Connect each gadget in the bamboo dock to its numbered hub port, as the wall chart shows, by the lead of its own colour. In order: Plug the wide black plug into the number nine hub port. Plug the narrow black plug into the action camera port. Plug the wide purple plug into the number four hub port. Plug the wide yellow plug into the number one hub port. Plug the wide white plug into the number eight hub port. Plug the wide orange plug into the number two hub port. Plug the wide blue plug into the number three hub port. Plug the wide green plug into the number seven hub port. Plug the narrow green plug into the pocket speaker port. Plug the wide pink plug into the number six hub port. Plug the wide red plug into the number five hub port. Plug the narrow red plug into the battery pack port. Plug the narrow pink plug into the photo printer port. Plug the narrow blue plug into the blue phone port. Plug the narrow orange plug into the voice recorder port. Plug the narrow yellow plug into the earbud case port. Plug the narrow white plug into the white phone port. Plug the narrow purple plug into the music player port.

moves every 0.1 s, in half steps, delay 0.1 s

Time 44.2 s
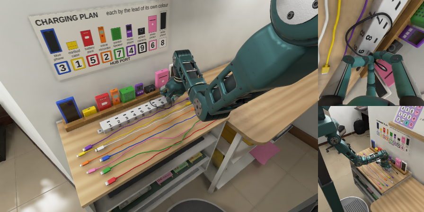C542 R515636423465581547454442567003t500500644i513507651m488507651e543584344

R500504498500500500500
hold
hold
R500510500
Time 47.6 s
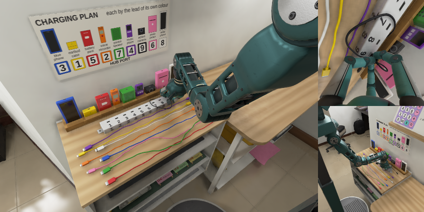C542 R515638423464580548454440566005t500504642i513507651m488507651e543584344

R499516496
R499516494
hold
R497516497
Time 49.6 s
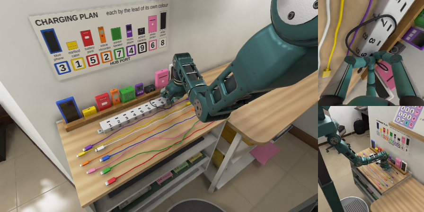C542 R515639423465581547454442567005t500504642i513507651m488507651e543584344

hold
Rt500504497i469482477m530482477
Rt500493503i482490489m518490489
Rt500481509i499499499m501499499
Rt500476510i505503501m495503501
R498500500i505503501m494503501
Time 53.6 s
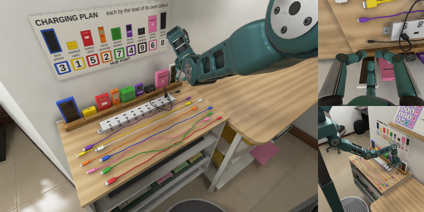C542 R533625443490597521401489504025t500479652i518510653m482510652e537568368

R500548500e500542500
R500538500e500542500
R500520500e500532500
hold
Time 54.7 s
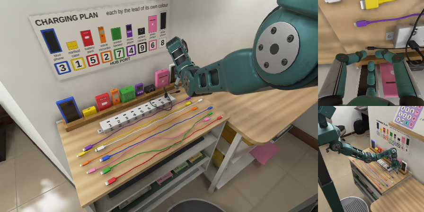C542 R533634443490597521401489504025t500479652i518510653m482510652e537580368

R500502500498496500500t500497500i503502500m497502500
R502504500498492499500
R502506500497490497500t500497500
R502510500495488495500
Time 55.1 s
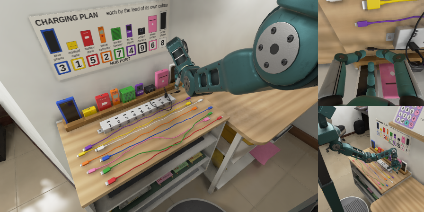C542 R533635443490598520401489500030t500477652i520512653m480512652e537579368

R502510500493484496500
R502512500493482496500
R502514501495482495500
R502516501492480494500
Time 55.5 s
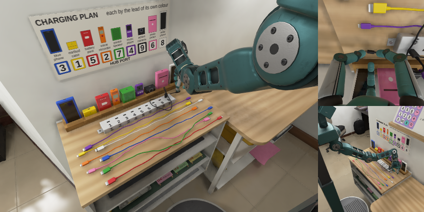C542 R533637443491599513401492489032t500476652i521512653m479512652e537578369

R500516502492480494500
R500514502495482495500
R500512502495486495500
R500512502495488497500
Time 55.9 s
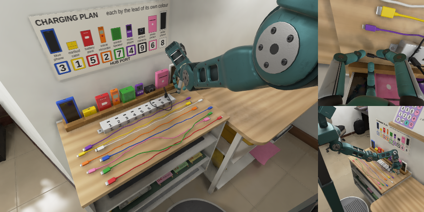C542 R534641443494600507403495475032t500476652i521512653m479512652e537576371

R498516500498492499500
R500520500
R499516502
R500510502
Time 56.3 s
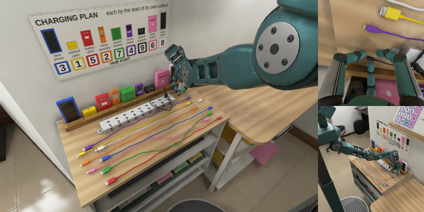C542 R534645443495600505404496471032t500476652i521512653m479512652e536573373

R501506496502500501500
R504502491503500503500
R505500488503500505500
R506498490505500505500
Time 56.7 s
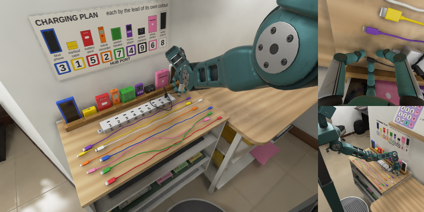C542 R534645442492599507405495471032t500476652i521512653m479512652e537578369

R506498490505500505500
R506498492503500505500
R506498492503500505500
R506498490503500505500
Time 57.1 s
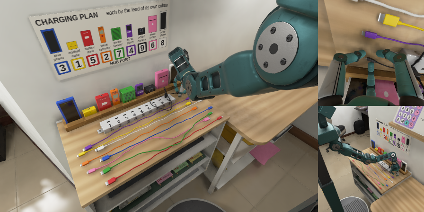C542 R535645440489599510405492470032t500476652i521512653m479512652e540583365

R504498491505500503500
R504498491505500503500
R502496493
R501492498500500502500
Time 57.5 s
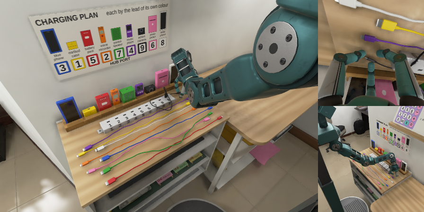C542 R536644438486598513405491470032t500476652i521512653m479512652e541587361

hold
hold
hold
hold
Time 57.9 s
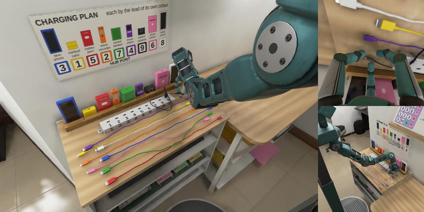C542 R536643438486598513405490470032t500476652i521512653m479512652e541587361

R500502500497500497500
R500506500495500495500
R501506498495500495500
R500502494497500495500
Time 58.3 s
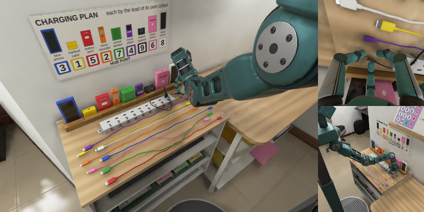C542 R536644438488599511405492470032t500476652i521512653m479512652e541586362

R502502491497500497500
R502504491497500497500
R502504491497500495500
R500504492495500495500
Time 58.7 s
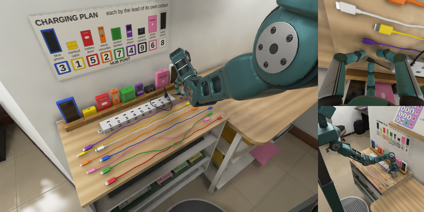C542 R537644437491599509405494471032t500476652i521512653m478513652e540586362

R501506496
R501506498
hold
hold
R504506499500496502500t500505500i496497500m504498501
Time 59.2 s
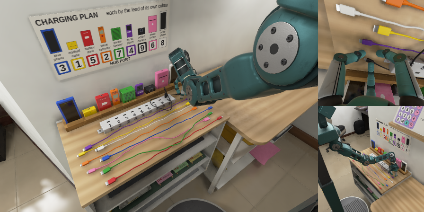C542 R537644436492599507405495471032t500476652i521512653m479512652e539585363

R505506503503492503500m509495501
R510508506503490505500t500505500i495497500
R512508507506488507500t500505500i495497500m505497500
R517510508506484509500t500505500i496497500m504498499
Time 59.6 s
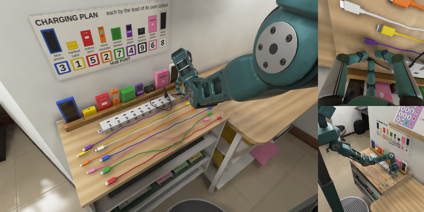C542 R538644437488599510407492465021t500481652i516510653m484509653e541587361

R517510510506482509500t500503499i495497498m505497498
R517508510504482509500t500509496i488493494m513492494
R517508510504480509500t500513493i483490489m519489490
R517506510504480507500t500511495i487492492m515492492
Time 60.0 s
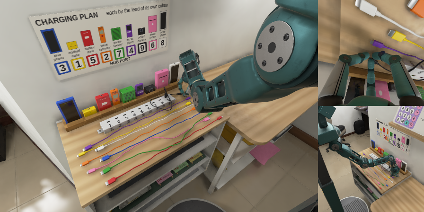C542 R541646439479597512414487450000t500491649i507504649m494503649e546590358

R515500511503482503500t500495503i506503503m493504503
R515498509502484500500i507504504m493504504
R512498507500488500500m493504503
R507498502500492500500t500496502
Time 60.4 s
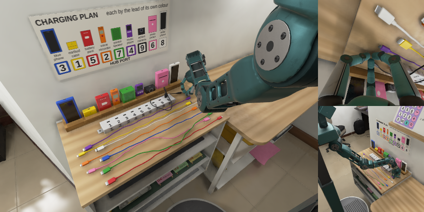C542 R544645441476597511420487441008t500488651i511506651m489506652e548590359

R502496501i501501501
R500490500t500498501
R500482500
R500484500
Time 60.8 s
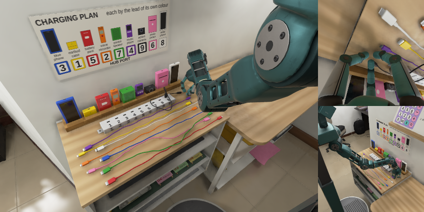C542 R544644441476597510422487439014t500485653i513507653m487508652e549589359

R500488500t500501500
hold
hold
hold
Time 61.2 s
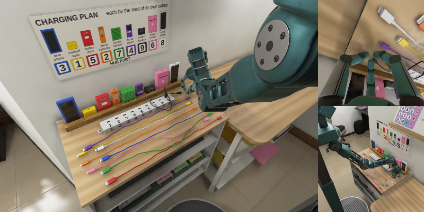C542 R544642441476597510422487439013t500486653i513507653m487508652e549589359

R500498500
Re500508502
Re500518502
Re499524504
Re499526504
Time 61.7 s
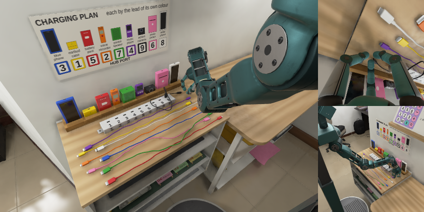C542 R545642441476597510422487439013t500486653i513507653m487508652e549591359

Re500530506
Re500532506
Re500530508
R500500500e500524508
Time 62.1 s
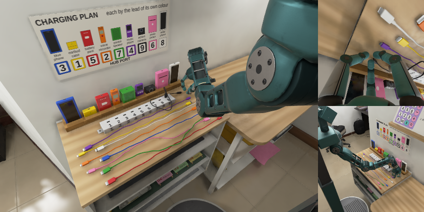C542 R544642441476597510422487439013t500486653i513507653m487508652e549599361

Re500518506
hold
hold
hold
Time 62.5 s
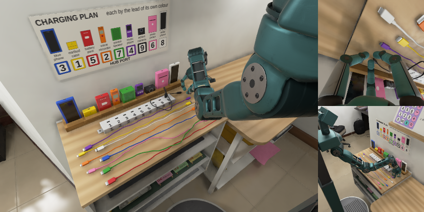C542 R544641442476597510422487439013t500486653i513507653m487508652e549602362

hold
R496500499498508499500t500498500i502501500m499501500
R491498498497516497500t500492500i506504500m494504500
R485494500495524495500t500490500i508505500m492505500
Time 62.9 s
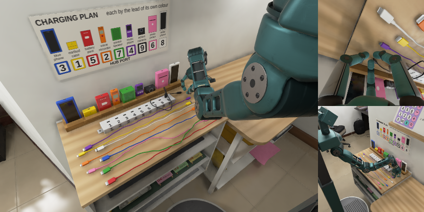C542 R544641441477597510420487441013t500486653i513508653m487508652e549601362

R481494499492532492500
R477492498491540490500
R472494497489546488500
R471496499486548487500
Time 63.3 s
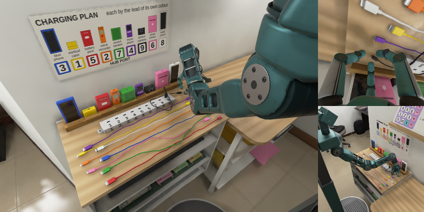C542 R541640441484598510408489462031t500476653i521512653m479512652e543597365

R473500499487548489500
R477502498489540490500
R481502499492532492500
R487502499494524493500
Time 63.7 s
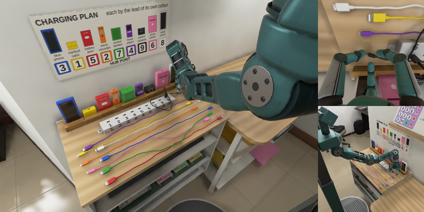C542 R535640440496600503400496499032t500476653i521512653m479512652e535583375

R491502498497518495500
R496500499
hold
hold
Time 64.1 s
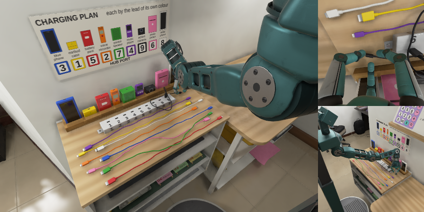C542 R533640440499600502400499510032t500476653i521512653m479512652e533579377

hold
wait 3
R500508502500502500500
R502516501500504500500
R503518503e500492508
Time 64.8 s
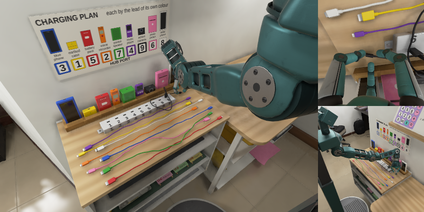C542 R533641440499600502401499510032t500476653i521512653m479512652e533578378

R503518503500504500500
R502514501
R500510502500502500500
R500508502
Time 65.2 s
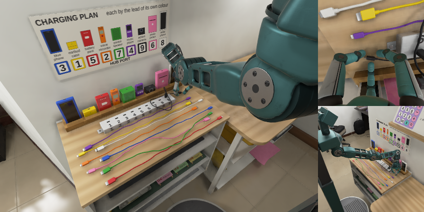C542 R534645441499600502401499513032t500476653i521512653m479512652e533576379

hold
hold
hold
hold
R500502500t500503500i497498500m502499500
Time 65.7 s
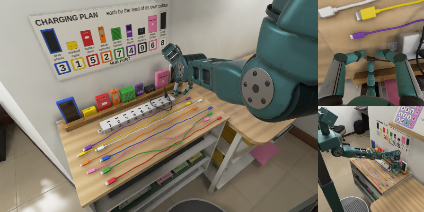C542 R534646441499600501401499513032t500476653i521512653m479512652e533574380

Rt500509500i492496500m507496500
R499502502t500511500i490494500m510494500
Rt500503498i495497498m504498498
R499504502t500505498i493496497m506496497
Rt500505498i494496497m506497497
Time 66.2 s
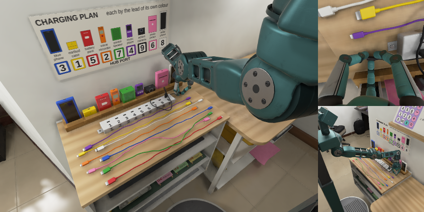C542 R534646441499600501401499513015t500485652i513508653m486508652e533572381

hold
R500500500i497498499
Rm506497498
Rm505497498
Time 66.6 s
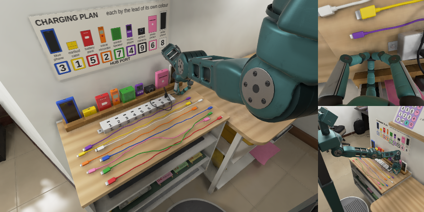C542 R534646442499600501401499513009t500488651i510506651m487508652e533571381

hold
hold
R504500499500496500500
R510498498500492500500
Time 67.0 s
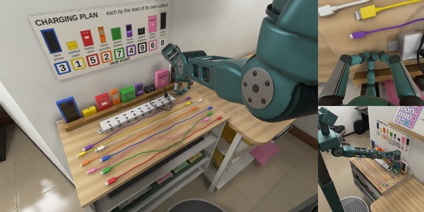C542 R534646442499600501401499513009t500488651i510506651m487508652e533571381

R516498498500488500500
R522496496500484500500
R528496497500478500500
R535498499500476500500
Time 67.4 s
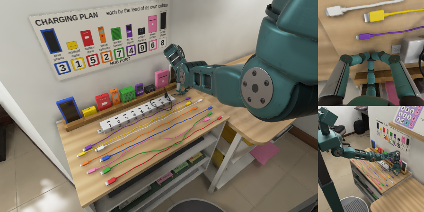C542 R537645441499600501400499505009t500488651i510506651m487508652e535581377

R538498505500474500500
R535498510500472500500
R528500513500470500500
R521502517500472500500
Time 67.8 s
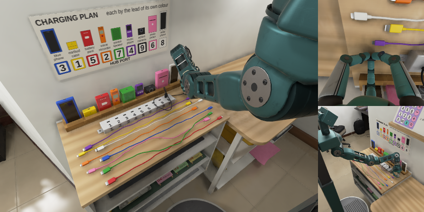C542 R546645442499600501402499482009t500488651i510506651m487508652e541588374

R508504516500480500500
R498504515502488500500
R491504513
R490502509
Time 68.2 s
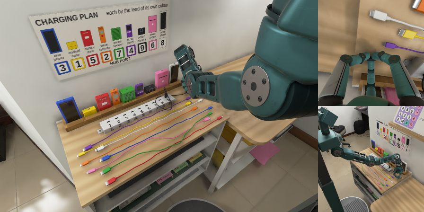C542 R547646445499600501405499469009t500488651i510506651m487508652e542587374

hold
hold
hold
Rt500500499i499500499m504498498
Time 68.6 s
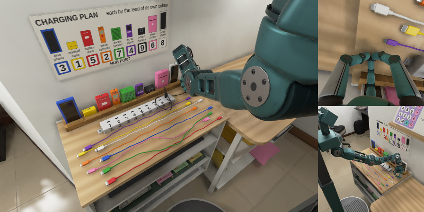C542 R546646447499600501405499469009t500488651i510506651m487508652e541586375

Rt500495501i504502501m499500500
Rt500490501i509505501m494503500
Rt500489502i511506502m493504501
Rt500490501m493504501
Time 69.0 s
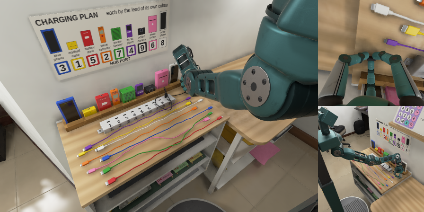C542 R546646447499600501405499469015t500484652i513507651m485508652e541586375

Rt500492501
Rm498501500
hold
Ri502501501
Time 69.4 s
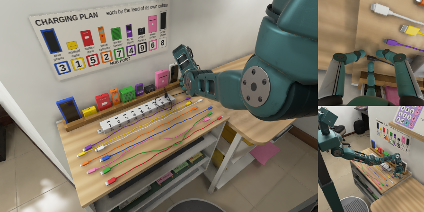C542 R546646446499600501405499469033t500474652i520512652m479512652e541586375

hold
hold
R500500500t500499500
R500498500t500500501
Rt500501500i502501500
R500498500t500502500
Rt500502500i500500499
Rt500502500i499500500
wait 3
R503492497
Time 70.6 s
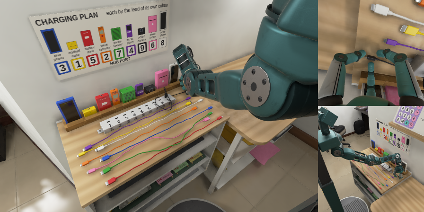C542 R546645446499600501405499469032t500476653i521512653m479512652e541586375

R508486492
R510488489498496500500
R508494492498494499500
R506500492497494497500
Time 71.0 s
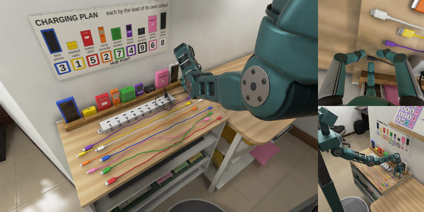C542 R547643445499600501406499467032t500476653i521512653m479512652e542588374

R505502495497492497500
R503500497498492499500
R505500495498494499500
R504500493499494496500
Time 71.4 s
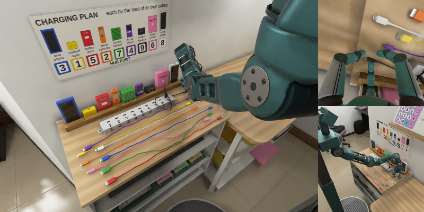C542 R548643444501600499407500463032t500476653i521512653m479512652e542589373

R504500493499494496500
R504502493
R504502493
R504504493
